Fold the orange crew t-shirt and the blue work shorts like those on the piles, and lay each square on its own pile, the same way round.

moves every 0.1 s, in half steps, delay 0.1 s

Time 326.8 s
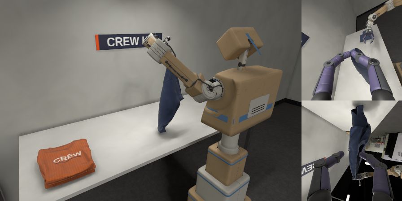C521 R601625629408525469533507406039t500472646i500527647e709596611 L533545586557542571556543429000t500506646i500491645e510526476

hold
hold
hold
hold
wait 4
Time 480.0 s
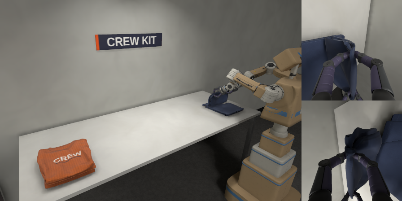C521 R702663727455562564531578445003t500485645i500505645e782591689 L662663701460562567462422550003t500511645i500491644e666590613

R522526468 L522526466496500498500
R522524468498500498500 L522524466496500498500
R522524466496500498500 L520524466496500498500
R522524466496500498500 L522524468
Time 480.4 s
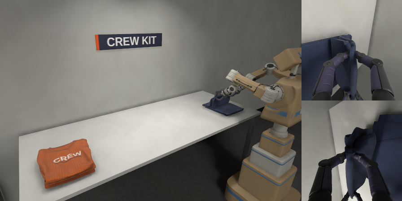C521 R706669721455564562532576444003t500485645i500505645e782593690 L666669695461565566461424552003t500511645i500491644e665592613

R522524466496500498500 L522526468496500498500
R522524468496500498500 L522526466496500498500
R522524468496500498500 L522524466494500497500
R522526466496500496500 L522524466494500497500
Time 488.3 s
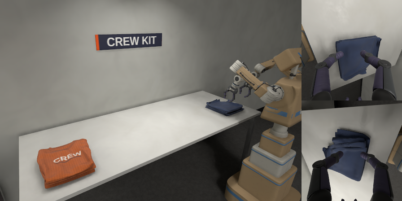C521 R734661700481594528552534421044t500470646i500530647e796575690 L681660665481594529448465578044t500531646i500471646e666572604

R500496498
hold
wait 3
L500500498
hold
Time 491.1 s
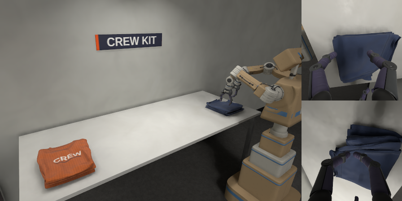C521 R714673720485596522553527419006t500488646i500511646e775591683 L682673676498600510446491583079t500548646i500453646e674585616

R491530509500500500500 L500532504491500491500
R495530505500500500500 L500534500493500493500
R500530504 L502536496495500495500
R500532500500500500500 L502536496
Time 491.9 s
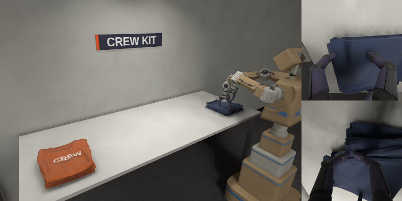C521 R711686723486597521553526419006t500488646i500511646e767604678 L682689677505600502445501584079t500548646i500453646e679598621

R521522511 L500512496
R528514515 L500506496
R532510516
R532506516 L500504498
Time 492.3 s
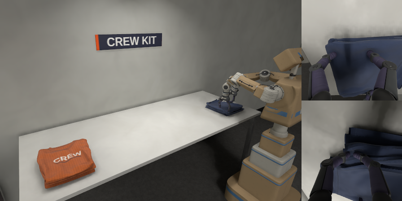C521 R714691726486597521553526419006t500488646i500511646e769607680 L682691677505600502445501584079t500548646i500453646e679600622

R531506514 L500506496
R525506511e513514512 Li500500501
R519504506i500501501e507518507 Lt500501500
Re500516502
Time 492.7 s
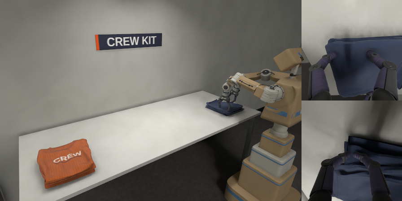C521 R719692729485597522553526419005t500488646i500510646e773607685 L682691677505600502445501584079t500548646i500453646e679601622

hold
R504500496i500503502
Ri500504502 Li500499502
hold
Ri500505503 L500502496
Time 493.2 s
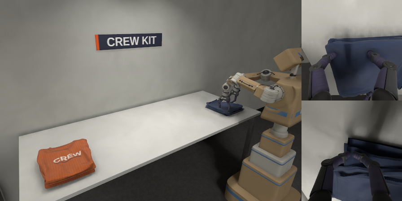C521 R720692729485597521553526419004t500488646i500509646e774608685 L682691677505600502445501584079t500548646i500453646e679601622

hold
Ri500506503 L500502496
R504502498
Ri500507502 Li500499500
R504500496 L500500496
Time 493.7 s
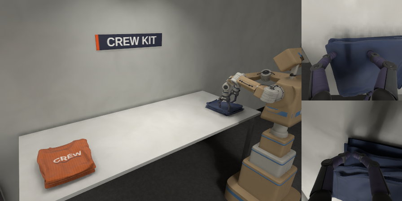C521 R720692730485597521553526419004t500488646i500509646e774608685 L682691677505600502445501584079t500548646i500453647e679600622

hold
Ri500507503
Ri500507503
hold
R504502496i500507503 Li500498500
hold
Ri500508503
hold
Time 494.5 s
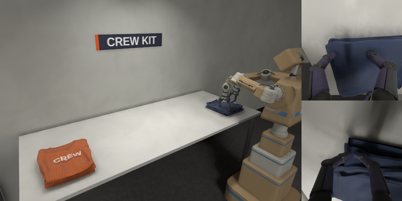C521 R720692730485597522553526419006t500488646i500511646e774608685 L682691677505600502445501584079t500548646i500452647e679600622

hold
R504492496 L500492498
R504482496 L500482498
R505476495 L500474498
R503472494 L500472498
R503472494i500496498 L500472498t500498500i500504500
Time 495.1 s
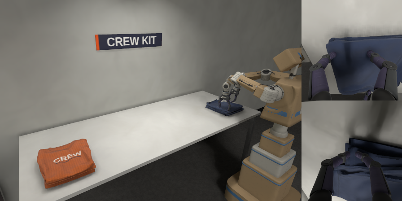C521 R720690730486597522553526419012t500488646i500517649e775606686 L682688677504600502445500584081t500548646i500451647e679598621

R503472494i500494498 L500474496t500494500i500510500
Ri500494498 L500482496t500490499i500514499
Lt500502500i500498500
R502498496i500498499 Lt500505500
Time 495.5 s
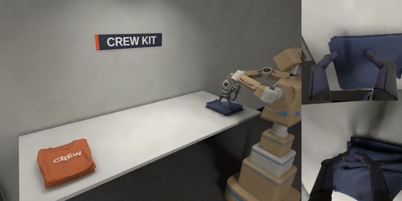C521 R720685730486597522553526419008t500488646i500513647e775603686 L682684677504600503445500584068t500543646i500459647e679596621

hold
hold
hold
hold
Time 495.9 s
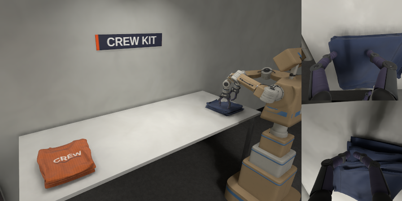C521 R720685730486597521553526419006t500488646i500511647e775603686 L682684677504600503445500584078t500548646i500453647e679596621

R507496495 L501498494
hold
hold
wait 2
Re491518495
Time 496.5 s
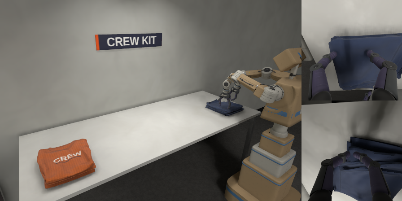C521 R720685730486597522553526419006t500488646i500511647e776602686 L682684677504600503445500584079t500548646i500453647e679596621

Re487530492
Re485536488
hold
Re482524484
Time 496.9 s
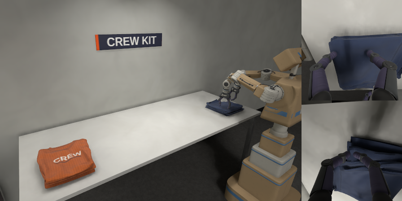C521 R720685730485597522553526419006t500488646i500511647e775606686 L682684677504600503445500584079t500548646i500453647e679596621

hold
Re480520482
hold
hold
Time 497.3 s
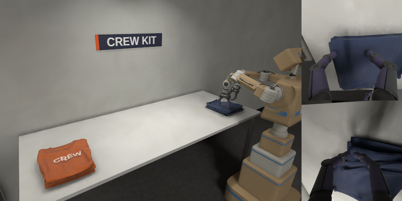C521 R719685730485596522553526419006t500488646i500511647e772610684 L682684677504600503445500584079t500548646i500453647e679596621

hold
Re498506496
Re504510502
Re520526516
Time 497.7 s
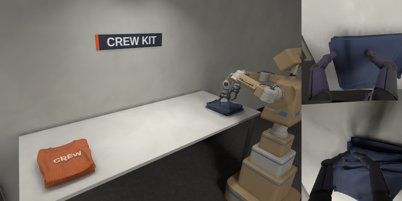C521 R719685730486597522553526419006t500488646i500511647e772610683 L682684677504600503445500584079t500548646i500453647e679596621

Re526532519
Re524538515
R509500495e517538508
Re512536503
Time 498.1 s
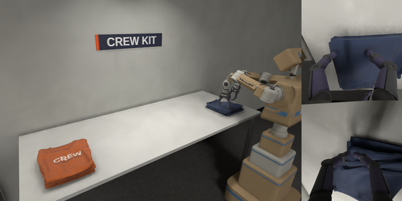C521 R720685730486597521553526419006t500488646i500511647e776616687 L682684677504600503445500584079t500548646i500453647e679596621

Re510542499 L501496494
Re507544495
Re505548491 Lt500498500i500501500
R497496494502500502500e501540488 L498498500504500502500t500487500i500511500
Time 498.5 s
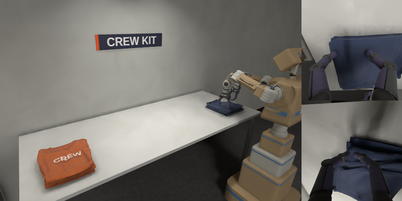C521 R720685729486597521553526419006t500488646i500511647e779624687 L682683677504600503445500584079t500548646i500453647e679595621

R489494493505500505500e499528490 L491496509509500505500
R483492490507500507500e499518492 L486494514513498506500t500489500i500512500
R481492490507502507500 L486494514515498508500t500489500i500512500
R481492488507502507500 L486494516515498508500t500488500i500512500
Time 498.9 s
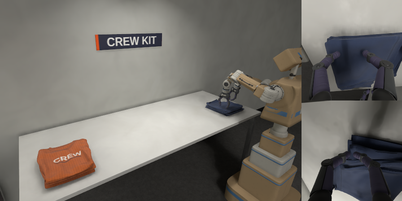C521 R718685729483596524552529420006t500488646i500511647e779631685 L680683679502600508445494583056t500536646i500463647e677595620

R481492488507500509500 L488496517515498508500t500488500i500513500
R481492490507500509500 L486494516515498508500t500488500i500513500
R483492490505500509500 L486494516515498508500t500488500i500513500
R481492490505500509500 L488494517515498506500t500495500i500507500
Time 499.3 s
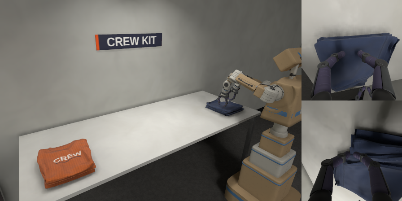C521 R714684728478593528550535421006t500488646i500511647e779634683 L677683684496598518445483581028t500522646i500477647e674594619

R481492490507500509500 L486494518515498506500t500491497i500514495
R481494490507500507500 L486494518515500508500t500497500i500505500
R481492490507500507500 L488496517515500508500t500491497i500513495
R483492488505500509500 L488496517515498508500t500502501i500497501
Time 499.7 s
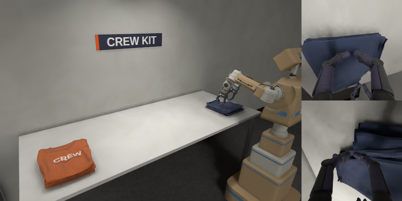C521 R709683726473591532548541422006t500488646i500511647e779637682 L674682688491596528445472579005t500511645i500490645e672594618

R483492488505500509500 L486494516515498508500t500493497i500510496
R483492490507500509500 L486494518513498508500t500503502i500496503
R481492492507502509500 L488494517513498508500i500497502
R481494490505502509500 L488494519515498508500
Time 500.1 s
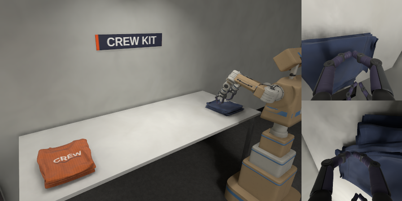C521 R705682725468588536545547424006t500488646i500511647e779639681 L671681693486592537446461575000t500508644i500494644e670594617

R481494490505500507500 L488494519515500508500
R481492490507500507500 L486494518515500508500
R483492490507500509500 L486494516515498508500
R483492490507500509500 L486494516515498506500
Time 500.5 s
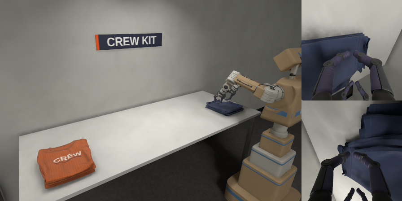C521 R700681724464584540542553426006t500488646i500511647e780641681 L668680698481586546448451570006t500512646i500489646e669596617

R481492492507500509500 L488496517515498506500
R485498492505500507500 L490500513511498505500
R493504495504500504500 L495506507507500505500e498522502
R494512499 L497512506505500505500e498528502
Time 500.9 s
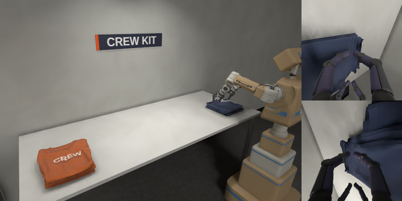C521 R696680722460581544539558428006t500488646i500511647e780642680 L665680701476581554449443564006t500512646i500489646e668597616

R494518503504500502500 L496518504
R490520503506500503500 L495518507506500503500
R489518505505500505500 L495518509506500503500
R489514507505500505500 L493516511506500503500
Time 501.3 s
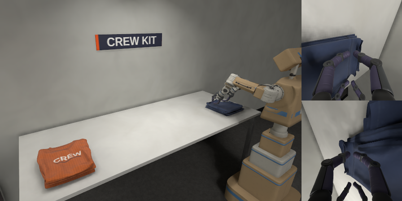C521 R694684723459579546538560430006t500488646i500511647e781642680 L664684703474579556450439562006t500512646i500489646e668602617

R488512513505500505500 L490512513505498505500
R488508517 L488508517
R488502519 L488504519
R488500519 L488502521
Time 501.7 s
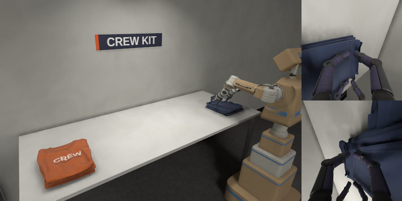C521 R691687726457576548536563431006t500488646i500511647e780641681 L661687707472576559451436560006t500512646i500489646e670606618

R488498519 L488498519e515528506
R488500519 L488500519
R488500519 L486500516
R490500517 L488500517
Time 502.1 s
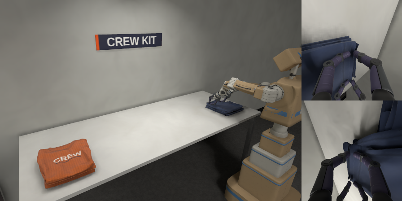C521 R688688731457576548536563432006t500488646i500511647e775636679 L658688711472576558451436560006t500512646i500489646e673610620

R492500515 L490500517
R495500511 L491502511
R497500508e467472474 L493500507
Re476480481 L498500502
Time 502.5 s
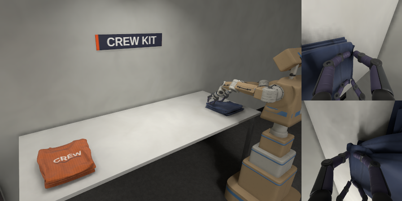C521 R685689735457576548536563432006t500488646i500511647e769630676 L656689715472576558451436560006t500512646i500489646e678615622

hold
R507496495
hold
hold
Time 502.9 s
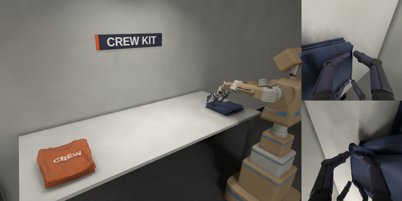C521 R684690736457576548536563432006t500488646i500511647e766627674 L655689716472576559451436560006t500512646i500489646e681617622

hold
hold
L503494492
hold
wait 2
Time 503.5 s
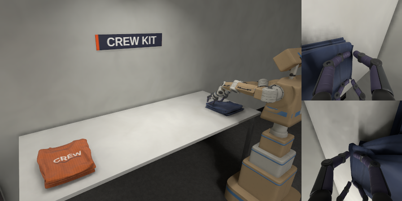C521 R684690736457576548536563432006t500488646i500511646e766627674 L655689716472576559451436560006t500512646i500489646e680616622

hold
R509498495 L503498494
L503500494
R507500495 L503502494
R507500495 L503502494
Ri500501501 L503502492
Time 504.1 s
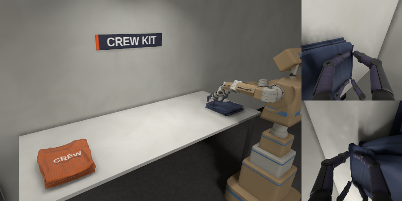C521 R684690736457576548536563432006t500488646i500511646e766627673 L655690716472576559451436560006t500512646i500489646e681617622

L503502492
R507498495 L501502494
L503504494i500499501
R507498495 L503502494i500498501
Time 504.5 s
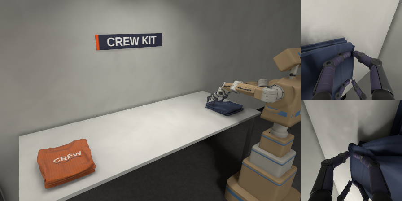C521 R684691736457576548536563432005t500488646i500510647e765627673 L656691716472576559451436560005t500512646i500490646e681618622

R507500495i500502501
hold
R507498495i500503501 L503500494i500496502
L503502494i500495502
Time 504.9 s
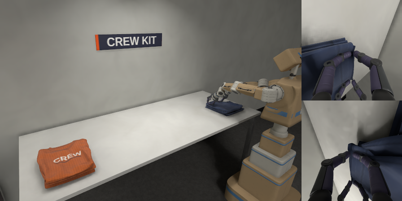C521 R684691735457576548536563432005t500488646i500510646e765627672 L656691716472576559451436560004t500512646i500491646e682618623

Ri500504501
Li500494502
Ri500505501
Li500493502
hold
R505496495i500505502 L503498494i500492503
R505488495e509508507 L503490494
R507476495i500506502 L503480494i500492503
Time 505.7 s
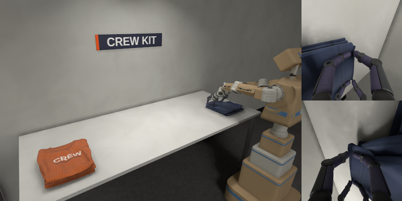C521 R684691735457576548536563432005t500488646i500510646e765627672 L656691716472576559451436560005t500512646i500491646e682618623

R509464493 L503468492
R511456491 L505458491i500495501
R514458487498500498500i500498500 L508452487498502500500i500500499
R514464487495500495500i500496499 L506454483496500498500i500504499
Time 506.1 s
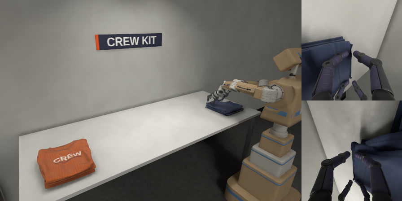C521 R685685735457576548536564432010t500488646i500515648e770630677 L656686716472576559451436560012t500512646i500484649e678613622

R509478491 L506472487496500498500i500505499
R507490493 L501488492i500504499
hold
hold
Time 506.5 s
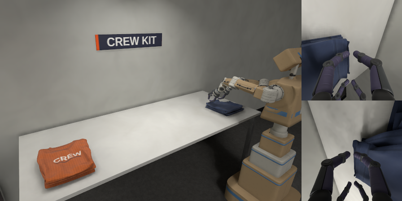C521 R686681734459578547537561430007t500488646i500512647e771629678 L657681714473577557451438561008t500512646i500487647e676608621

hold
L503496494
hold
Re488478497
Re484464496
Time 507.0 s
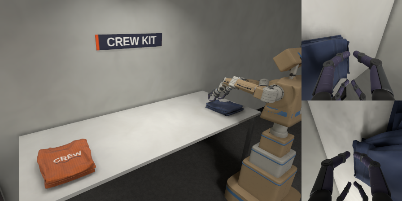C521 R686681734459578547537561430007t500488646i500512647e771629678 L657681714473577557451438561007t500512646i500488647e676608621

R505496495e479458491
R509494493498500500500t500493500i500507500e479462488 L503494492498500500500t500507500i500494500
R520486488495500495500t500481500i500518500 L506480483494500499500t500519500i500482500
R530478481491498491500t500471500i500530500 L511466473490500499500t500529500i500471500e494480499
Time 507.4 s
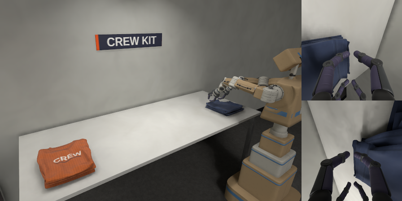C521 R686681734459579546537561430013t500485646i500514647e768622678 L657680714473578556451439562013t500515646i500486647e676608621

R541480477489498491500t500471500i500530500e516488520 L512464465490502497500t500529500i500469500
R547484475489498491500e522492523 L512470463490502497500
R545482475491498491500e520490518 L510470463490500497500
R547492473491498491500e518502516 L513480459488500497500
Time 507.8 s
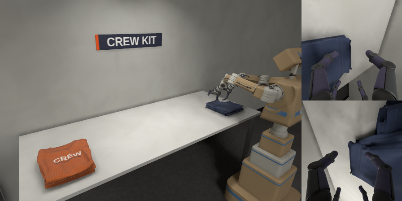C521 R693678730463584541542554427074t500454646i500545647e772620682 L659674708475582552451443566075t500546647i500455647e672601619

R545490475491498491500e515504512 L511478461490500497500
R543492477491500491500t500499500e511502509 L510480463492500497500
R541492475491500491500 L512478463492502497500
R541494475491500491500 L512480463490502499500
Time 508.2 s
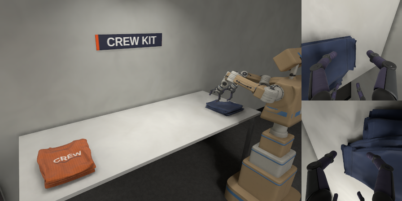C521 R702677726468588536545547424078t500452646i500547647e776621686 L661670701476585547450448569078t500547646i500453647e669596616

R541494473489498491500 L513480461488500497500
R538494472487498490500e505460511 L514480463488500497500
R538496470485498488500e505432513 L514480463487500494500
R542498471484500486500e503432508 L514482465487500494500
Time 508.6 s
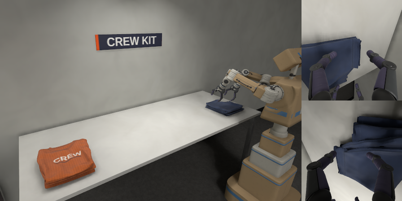C521 R709676720473592529548539422079t500452646i500547647e778619688 L664667693478589541449454573079t500547646i500452647e667591614

R542498471483500488500e505448507 L514484465489500495500e502494500
R540500470483498488500e505460505 L514484467488500497500e500498498
R538502468483498488500e504468502 L514486467488500497500e504496500
R536500468483500488500e500472500 L516484468489500495500e506488501
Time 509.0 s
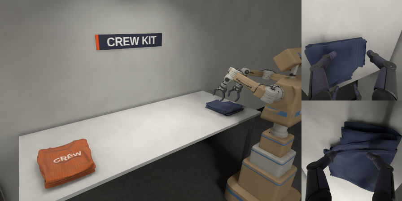C521 R717677715481596519552526419079t500452646i500547647e781608691 L666664687481592533448462577079t500548646i500452647e666588613

R538502468483500488500e498476498 L516486466487502494500e510482499
R536504470484498486500e493480493 L516484466487502494500e512478499
R532508471480498484500e480484484 L516484464485500494500e518476502
R527514473480498484500e467488476 L514484463483500492500e520476502
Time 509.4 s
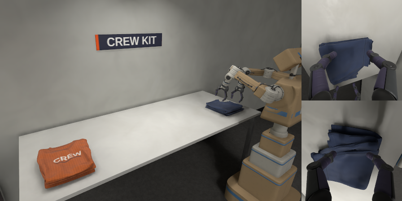C521 R724678709490599508554512417079t500452646i500547647e782603691 L669661680485596525447471580079t500548646i500452647e667584611

R518522482485498488500e470502480 L510486467485500492500
R509532489491500493500e476508485 L505488474489500495500
R505536493496500498500e487514490 L502490482e508496503
R505532495e493512495 L504492486496500498500e506492501
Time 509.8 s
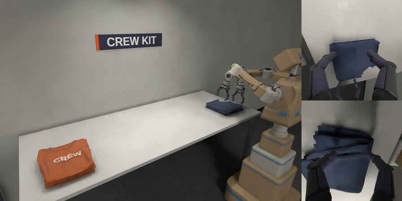C521 R727684706497600498555500416079t500452646i500547647e778602688 L671659674489598516446481582079t500548646i500452647e669580611

R504524496e496510498 Le506490503
R504520496e494508497 L503498492498500498500
R502508496 L500498496
R502502496
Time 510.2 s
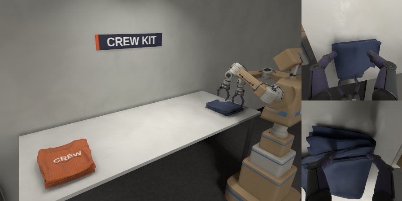C521 R727689705497600498555500416079t500452646i500547647e777604688 L671659673491598515446482582079t500548646i500452647e669578610

Ri500501500
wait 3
L500498498
L500498500
hold
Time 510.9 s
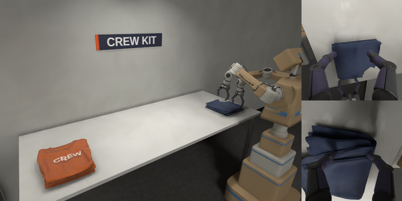C521 R727689705497600498555500416079t500452646i500547647e777604688 L671659673491598515446483582079t500548646i500452647e669579610

Ri500501499 L502498498
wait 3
R502500498
R502502496
R502502496i500500501
